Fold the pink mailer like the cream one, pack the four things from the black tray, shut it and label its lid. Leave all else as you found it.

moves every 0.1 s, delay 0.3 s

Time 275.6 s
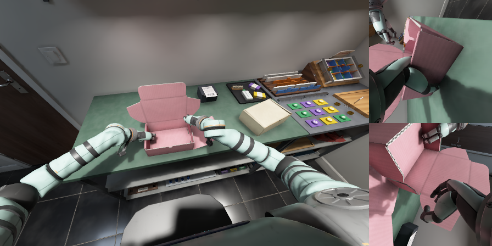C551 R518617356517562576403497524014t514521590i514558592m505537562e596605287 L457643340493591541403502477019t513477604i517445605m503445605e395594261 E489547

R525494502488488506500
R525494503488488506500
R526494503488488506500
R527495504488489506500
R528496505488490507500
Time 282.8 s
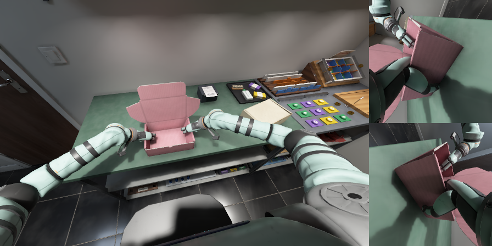C551 R513640351486590540402492485024t513528603i518565605m503563606e602587301 L457643340492591541403502477019t513477604i517445605m503445605e396594261 E489547

R503498501499500510500t501508498i500491499m500490498
R503498501499501510500t501509497i499491498m500490497
R502497501499501508500t501510497i499490498m500489497
R502498501500500505500t502511497
R501498500501500498500t502512496i499490497m500488496
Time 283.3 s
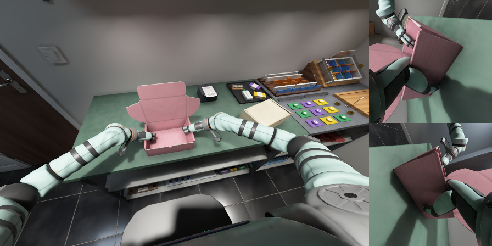C551 R513640351472588538404476485021t513529602i518563605m504563606e604590297 L457643340492591541403502477019t513477604i517445605m503445605e396593261 E489547

R500497500501501492500t502512496i499489498
R500498500501501494500t502513495i500488497m499487496
R500498500501500498500t503514494e500493505
Rt503516494i500487497m500487496e500496503
hold
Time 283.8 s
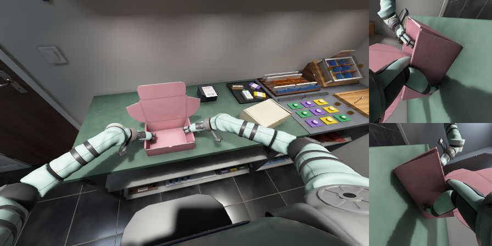C551 R513639351473588538404477486020t513530602i517562605m504562606e604589298 L457643340492591541403502477019t513477604i517445605m503445605e396593261 E489547

Rt503518493i499486497
R501498501499500506500t503519492m500487495
R501498501498500509500
R500498501500500501500
R498498500502500493500t503521491i499486496m500486495
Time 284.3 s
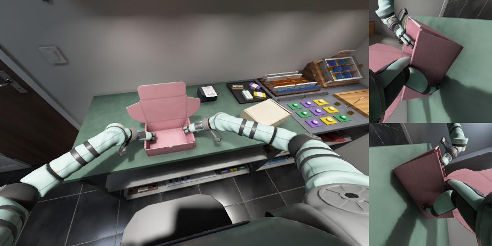C551 R513639351472588538404476485019t513530603i518561605m504561606e604589297 L457643340492591541403502477019t513477604i517445605m503445605e396594261 E489547

R499498500501501499500
R500498500499501508500e501508493
R500498499500500502500
R499499499502500492500
R498498500501500493500t503518492i500492498m500490497
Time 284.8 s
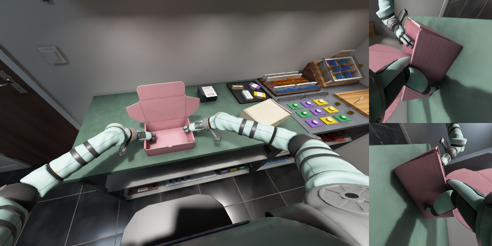C551 R513639352471588538404475485014t513531602i517557604m503558605e604588298 L457643340492591541403502477019t513477604i517445605m503445605e395594261 E489547

Rt502513495i500495499m500492498
Rt502516493i500493498m501491497
Rt503519491i500491497m501490496
R500499499t503521490i500489497m501489496
R500499499500501506500i500490497
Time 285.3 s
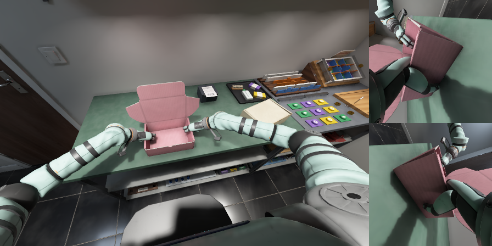C551 R513639352474589538404479485013t513531603i517556604m503557606e603585300 L457643340492591541403502477019t513477604i517445605m503445605e395594261 E489547

R500499499499501511500t503522490i500488497m500487496
R500499499500500502500e500498501
R498498499501500493500e499481514
R499498499500500499500t502516493i500495498m500491496
R500498499499500507500
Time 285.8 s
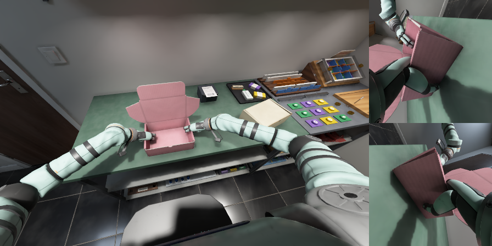C551 R513640352467587537405471486011t513532603i518554604m503556606e604589297 L457643340492591541403502477019t513477604i517445605m503445605e395594261 E489547

R499499499500500501500t502519492i500493498m501490496
R499499499502500492500t503522490i499491497m501489495e497481515
R499498499502500493500t503523489i499490497
Rt502521491m500488495
Rt502517493i500493498m500490496
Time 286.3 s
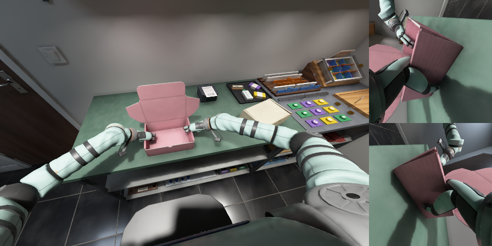C551 R513640352473588538404477485010t513532603i518555604m504555606e603583301 L457643340492591541403502477019t513477604i517445605m503445605e395594261 E489547

Rt502520491i500492498m500489496
R499499500t503524488i500489496m500487495
R499499500499500506500
R500498499498500511500
R499498499500501502500t503524488i500491498
R498498499502501492500e497478515
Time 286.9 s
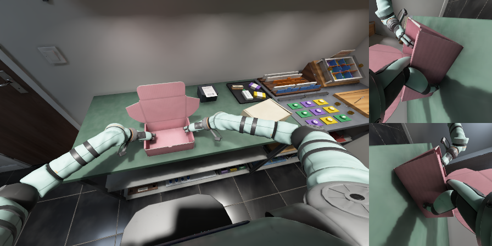C551 R513639352474589539404479485010t514533603i517554604m503555606e604581302 L457643340492591541403502477019t513477604i517445605m503445605e395594261 E489547

R498498499502500493500t503522489i500495498m501491496
Rt503523488i499493497m501489495
hold
hold
R500498498499500506500
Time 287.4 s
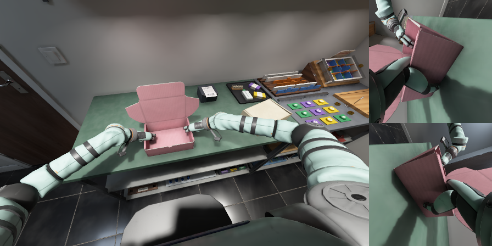C551 R513640352475589539403479485006t513534603i518551604m503553605e604579304 L457643340493591541403502477019t513477604i517445605m503445605e395594260 E489547

R500498499498500511500t503523488i500492497m501488495
R499498499500500503500
R498498498502500493500e497479515
R498497498502500493500t503522489i500495499m500490496
Rt502518492i500497500m500491496
